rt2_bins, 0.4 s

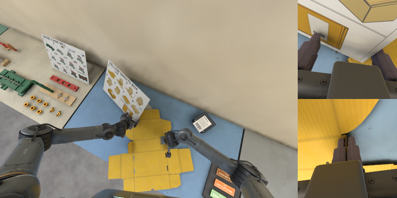R 261 -107 26, 1 8 -100, 19 -98 -8, 6. L 395 152 48, 52 -16 -84, -40 -91 -8, 94. Base. Camera 216 6 944, 36 4 -93, 10 -99 0

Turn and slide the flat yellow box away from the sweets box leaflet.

0 128 128 128 128 128 128 254 128 128 128 128 128 128 1 128 128 128
